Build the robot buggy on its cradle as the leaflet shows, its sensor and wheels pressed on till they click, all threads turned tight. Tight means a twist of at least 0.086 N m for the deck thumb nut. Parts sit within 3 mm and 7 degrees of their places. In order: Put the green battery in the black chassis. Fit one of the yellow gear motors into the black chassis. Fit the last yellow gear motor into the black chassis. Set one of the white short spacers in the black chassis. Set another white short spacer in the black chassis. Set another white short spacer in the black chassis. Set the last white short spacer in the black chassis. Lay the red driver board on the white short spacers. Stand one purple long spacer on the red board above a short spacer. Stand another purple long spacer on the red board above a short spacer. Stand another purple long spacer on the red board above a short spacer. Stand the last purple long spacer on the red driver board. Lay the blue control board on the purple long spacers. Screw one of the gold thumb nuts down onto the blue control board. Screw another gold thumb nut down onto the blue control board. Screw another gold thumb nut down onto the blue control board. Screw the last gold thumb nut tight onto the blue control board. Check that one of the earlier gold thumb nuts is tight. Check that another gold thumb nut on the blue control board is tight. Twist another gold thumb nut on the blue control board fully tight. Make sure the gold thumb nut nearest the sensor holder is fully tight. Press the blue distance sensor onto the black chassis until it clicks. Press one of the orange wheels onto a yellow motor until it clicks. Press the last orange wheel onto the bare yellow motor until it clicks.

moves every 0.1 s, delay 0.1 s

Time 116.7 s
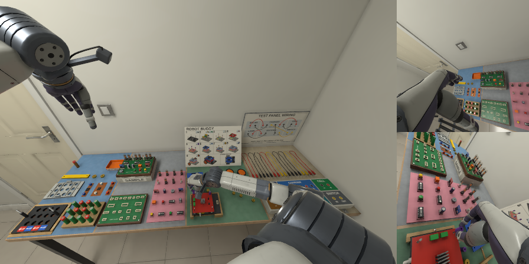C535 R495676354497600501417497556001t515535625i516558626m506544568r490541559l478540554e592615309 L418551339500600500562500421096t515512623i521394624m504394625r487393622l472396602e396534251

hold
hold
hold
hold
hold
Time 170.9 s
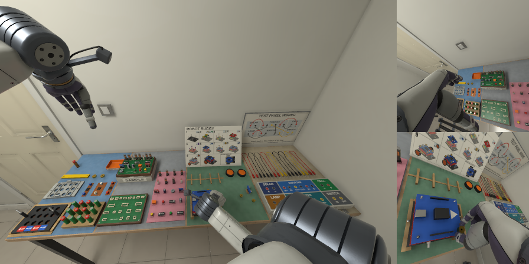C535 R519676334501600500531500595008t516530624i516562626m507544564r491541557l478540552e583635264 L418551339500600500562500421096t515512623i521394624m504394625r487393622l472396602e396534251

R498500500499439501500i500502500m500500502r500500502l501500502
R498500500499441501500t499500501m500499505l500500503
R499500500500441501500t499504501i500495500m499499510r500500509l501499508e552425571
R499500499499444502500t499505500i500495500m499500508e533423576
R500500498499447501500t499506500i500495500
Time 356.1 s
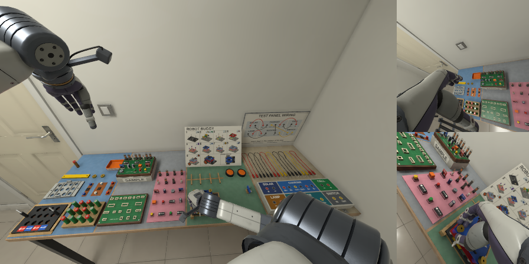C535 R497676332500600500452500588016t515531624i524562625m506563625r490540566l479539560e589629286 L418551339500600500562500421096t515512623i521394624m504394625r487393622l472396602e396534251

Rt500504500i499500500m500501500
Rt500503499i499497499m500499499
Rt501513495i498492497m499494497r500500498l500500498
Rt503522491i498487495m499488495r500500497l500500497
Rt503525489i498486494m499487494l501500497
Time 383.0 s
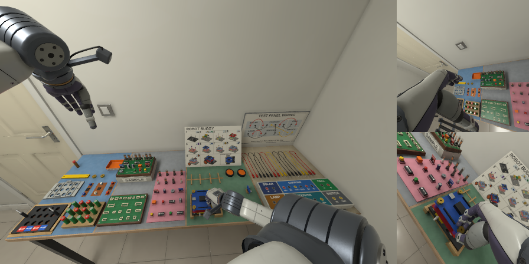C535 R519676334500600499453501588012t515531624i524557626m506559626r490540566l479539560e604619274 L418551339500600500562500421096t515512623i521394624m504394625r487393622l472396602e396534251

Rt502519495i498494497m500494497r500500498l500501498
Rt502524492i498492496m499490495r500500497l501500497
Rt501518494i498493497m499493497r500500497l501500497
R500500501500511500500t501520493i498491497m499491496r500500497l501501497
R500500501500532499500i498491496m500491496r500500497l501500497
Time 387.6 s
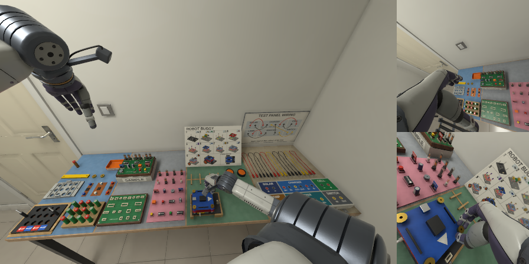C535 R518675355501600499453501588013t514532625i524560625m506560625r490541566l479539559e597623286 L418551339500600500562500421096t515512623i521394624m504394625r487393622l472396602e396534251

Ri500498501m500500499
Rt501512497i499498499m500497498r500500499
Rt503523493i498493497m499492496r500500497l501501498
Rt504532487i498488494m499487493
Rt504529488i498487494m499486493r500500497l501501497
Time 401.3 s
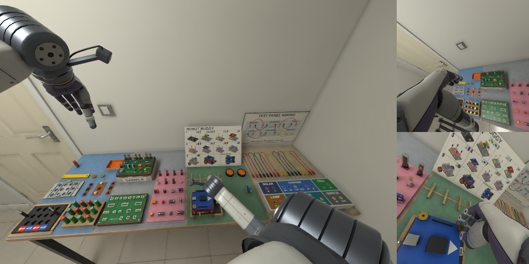C535 R518676355500600499526501597000t509539622i526559625m504547621r490540559l479540553e570640273 L418551339500600500562500421096t515512623i521394624m504394625r487393622l472396602e396534252

R501500500500500500500i496482493r500501498
hold
Rt511527488i497476490m499493496r500501499l500501499
hold
Ri492475490r500502499
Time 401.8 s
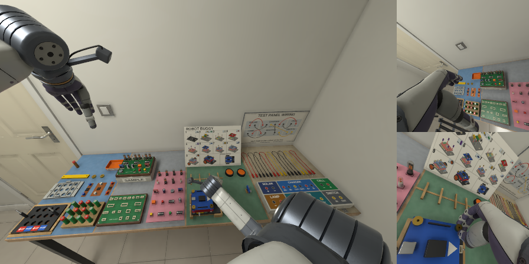C535 R518676355500600499528501596000t512539623i530558625m505545621r490541556l478541551e569640273 L418551339500600500562500421096t515512623i521394624m504394625r487393622l472396602e395534251

R499500500500500500500t512527488i488478490m500493496
Rt514528487
hold
hold
Rt516527487i492476489m499493495
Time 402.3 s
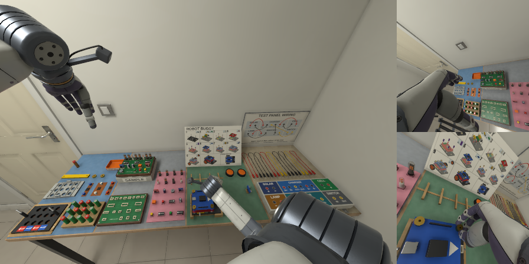C535 R518676355499600499528501596000t511540623i527559627m506544622r490543556l478542551e570640272 L418551339500600500562500421096t515512623i521394624m504394625r487393622l472396602e396534251

hold
Rt517526487i492475488
Rt517525486m498494495
Rt517525486i491474487
Rt511515493i495483494m498498498
R495500501500499500500t500501499i500497500m498502501
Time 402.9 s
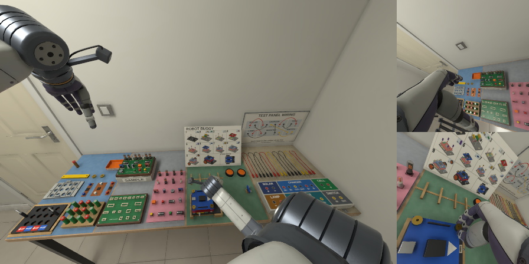C535 R519676355500600499528501596000t515538623i525560627m506544621r490543556l478542551e570640272 L418551339500600500562500421096t515512623i521394624m504394625r487393622l472396602e395534251

R494500502t498496499i502501500m499506502
Rt499494499i502503499m499508502
R495500501t501491500i501506499m500513502r500499501l500499501
R494499502t503491501i499506499m500518503r500499502
R493498504500492500500t502495501i498502499m501519503r500498506l501498505
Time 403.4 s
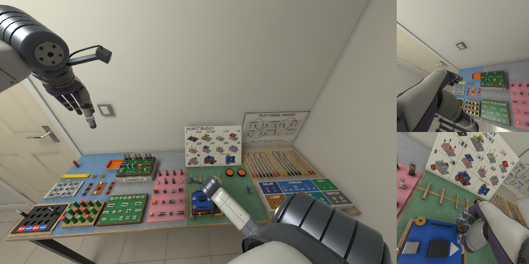C535 R517676355500600499527501596017t514528623i526566626m505554622r490542557l478541552e569640273 L418551339500600500562500421096t515512623i521394624m504394625r487393622l472396602e396534251

R494499505500472500500t502499501i498499499m502518504r500499504l501499503
R497501503500454500500t501501501i499498499l501499506e558473520
R501501501500446500500i499498500m501499501r500498503
R502499500500453501500m500495500r500498504l500499504
R501498499500473501500t500501501m500494500l500500502
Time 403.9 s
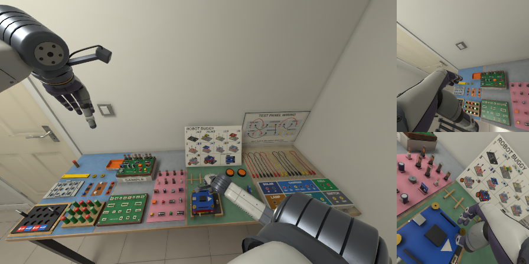C535 R516676356501600499459501591024t516528624i524564625m506568626r491539563l479539559e592627284 L418551339500600500562500421096t515512623i521394624m504394625r487393622l472396602e396533251

hold
Rt499502500m500498499r500501501
hold
Rr500501501
R501500501
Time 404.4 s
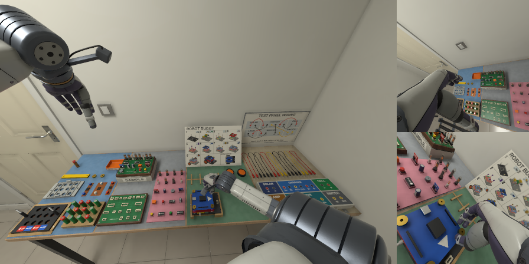C535 R516675356501600499452501588021t514528624i524564625m506564625r491540565l479539560e595624286 L418551339500600500562500421096t515512623i521394624m504394625r487393622l472396602e396533251

Rt501500500i500495500m500496500
hold
Ri500495500m500496500
Ri500495500m500496500
Ri500495500m500496500
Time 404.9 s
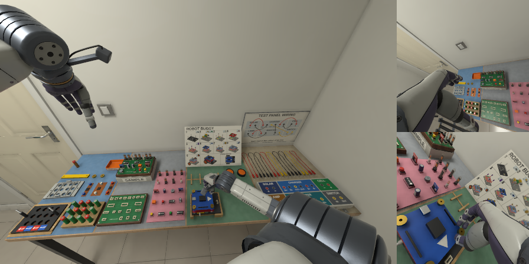C535 R516675356501600499452501588016t515528624i524558626m506559625r490540566l479539560e595624286 L418551339500600500562500421096t515512623i521394624m504394625r487393622l472396602e396533251

Ri500494500m500495500
Ri500500499m500495500
Rt500505499i499497499m500499499
Rt501517496i498493497m499495497r500500498l500500498
Rt502526491i497488495m499491494r500500497
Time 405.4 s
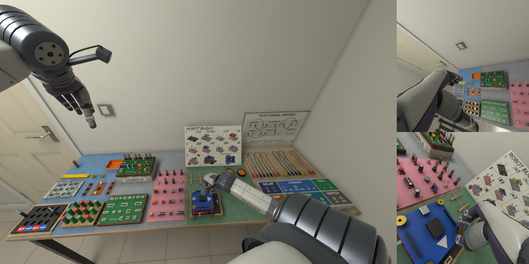C535 R516675356501600499452501588011t515529624i523553625m506557625r490540565l479539559e595624286 L418551339500600500562500421096t515512623i521394624m504394625r487393622l472396602e396533251

R500500500500508500500t502522493i498492497l501500497
R500500501500528500500t501519494i499495498r500500497
R499500501500546500500r500500497l501501497
R499500501501554500500t501521493i499494498m499489495e433538472
R499500500501547499500t501522492i499495498m499486494r499500497l500500498
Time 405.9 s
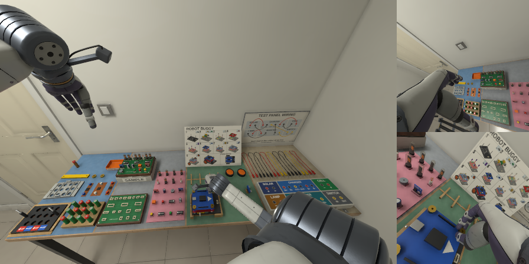C535 R516675356500600499504501600006t514533624i522549623m506558625r491540561l479540555e577637276 L418551339500600500562500421096t515512623i521394624m504394625r487393622l472396602e396533251

R500500499500527499500t503524490i499495498m499483492l500500498
Rt506524490i500498499m499482490r500501497l500500498
Rt502520492i499493497m499479489r500501498l500501498
Rt501518493l500501498
R501499499500500500500
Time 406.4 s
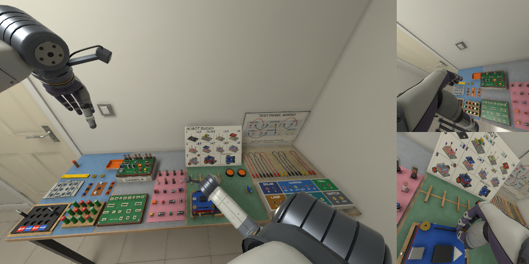C536 R516675356500600500528500596000t517537623i523546622m507558625r490541557l478541552e568641273 L418551339500600500562500421096t515512623i521394624m504394625r487393622l472396602e396533251

Rt499520492r500501499l500501499
hold
hold
Rm497481490r499502499
Rt500518493i497494498m497484492r500501500
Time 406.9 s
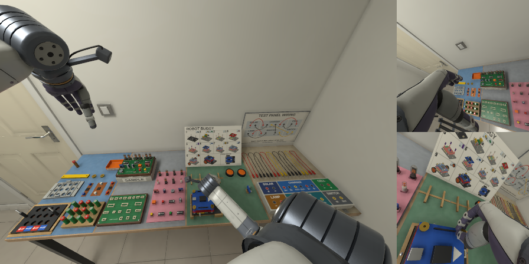C535 R516675356500600500528500596000t517537623i523545622m507557625r490542556l478542551e567641274 L418551339500600500562500421096t515512623i521394624m504394625r487393622l472396602e396533251

Rt500508498i499498499m499493497
R501500498500499500500t501499500i501501500m502500500r500499500
Rt501497500i501503500m502502500r500499500
Rt500495500i501505500m501504499
R502501499t499491500i502512501m500508498r500500503l501498502
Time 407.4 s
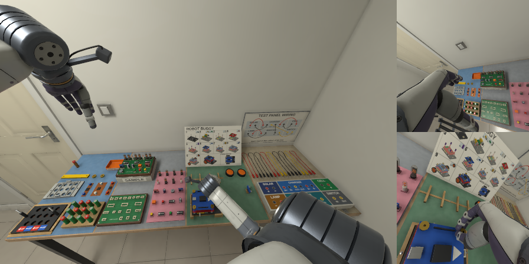C535 R516675356500600500527500596006t517533623i523548623m508561626r490542556l478542551e567641274 L418551339500600500562500421096t515512623i521394624m504394625r487393622l472396602e396534251

R504501499500499500500t498492501i501515502m499508499r500499504l500499503
R504501499500483500500t499497501i500513502m499504500r500497505l500498506
R502501500500462500500t499500501r500499506
R502501500500448500500m499498500l500500502e568465524
R501499500500446501500i500502500r500501503l501500502
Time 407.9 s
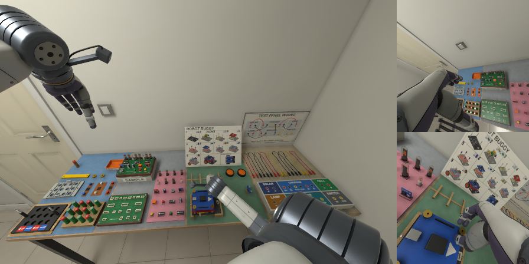C535 R517676356500600500484500599023t515527624i524564625m507567625r490540564l478539557e585633278 L418551339500600500562500421096t515512623i521394624m504394625r487393622l472396602e396534251

R501499500500462501500r500500502
R500499500500483501500
Rl500500501
Rl500500501
hold
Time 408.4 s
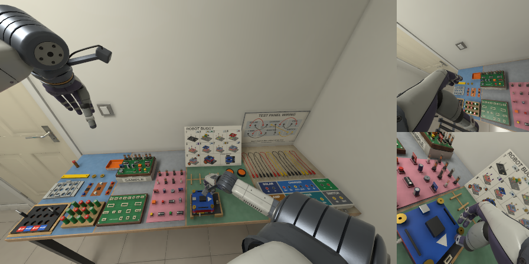C535 R517675356500600500452500588023t515528625i524566625m506566625r490540566l479539559e596624285 L418551339500600500562500421096t515512623i521394624m504394625r487393622l472396602e396533251

hold
R502501500t500502500i499498501m500499501
R502501499t500507499i499499500m500498500
Rt500502500i500498500m500499500
hold
